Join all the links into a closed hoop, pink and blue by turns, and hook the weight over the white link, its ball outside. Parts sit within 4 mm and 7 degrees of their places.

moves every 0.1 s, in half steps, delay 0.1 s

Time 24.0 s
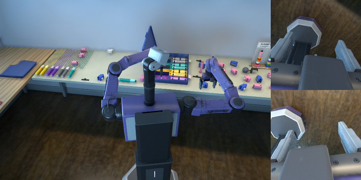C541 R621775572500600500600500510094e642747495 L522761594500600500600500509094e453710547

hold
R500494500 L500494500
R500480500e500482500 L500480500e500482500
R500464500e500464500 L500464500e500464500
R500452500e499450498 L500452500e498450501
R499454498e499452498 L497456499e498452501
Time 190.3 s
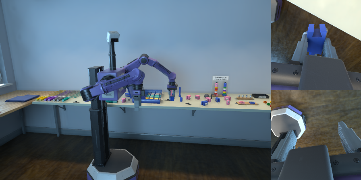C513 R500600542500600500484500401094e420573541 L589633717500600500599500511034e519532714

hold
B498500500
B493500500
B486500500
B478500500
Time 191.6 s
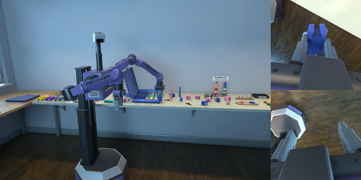C513 R461600548500600500483500401094e378573548 L551633722500600500599500511034e477532720

B429500498
B427500498
B426500498
B426500498
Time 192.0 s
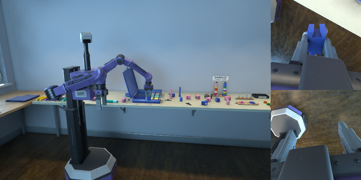C513 R431600553500600500483500401094e347573553 L522633727500600500599500510034e447532725

B427500498
B428500498
B429500498
B432500498
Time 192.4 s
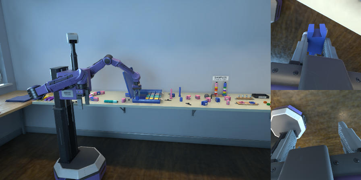C513 R400600558500600500482500402094e316573559 L492633731500600500600500510034e417532730

B436500498
B441500499
B446500499
B452500499
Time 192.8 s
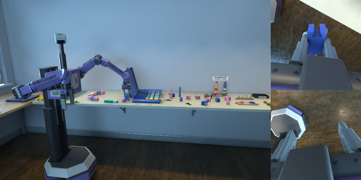C513 R373600562500600500482500402094e291573564 L465633735500600500600500509034e393532734

B458500499
B464500499
B471500499
B479500499
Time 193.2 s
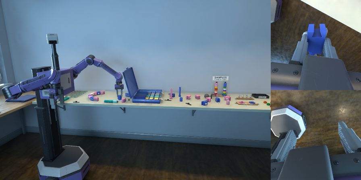C513 R355600565500600500482500402094e275573566 L449633738500600500600500509034e377532737

B487500500
B494500500
hold
hold
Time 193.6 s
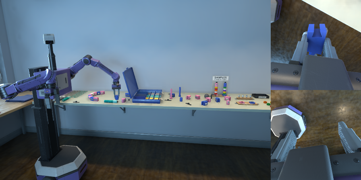C513 R350600566500600500481500402094e271573567 L444633739500600500600500509034e374532737

hold
hold
hold
L475500523500522500500
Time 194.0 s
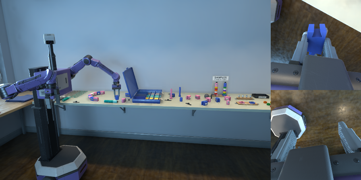C513 R351600566500600500481500402094e271573567 L444633739500600500600500509034e374532737

L449500549500546500500
L414500580500576500500
L388498602500598500500
L372498615501612502500
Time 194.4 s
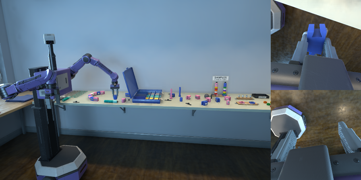C513 R351600566500600500482500402094e271573567 L436633747501600500598499481034e369524745

L366498617501618502500
L364500618501620502500
L364500618501622502500
L364502618503620501500
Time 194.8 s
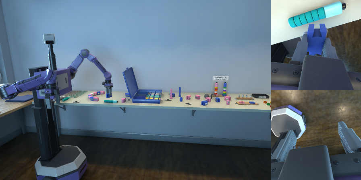C513 R351600566500600500482500402094e271573567 L414633766501600500566499425034e358513764

L368502616503616501500
L385502601501602502500
L408502581501582502500
L442502549501552502500
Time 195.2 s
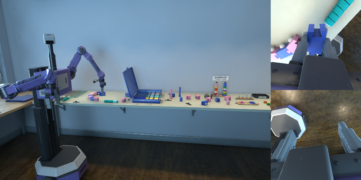C513 R351600566500600500482500402094e271573567 L394633784501600499508499400034e344509782

hold
L491500510
hold
hold
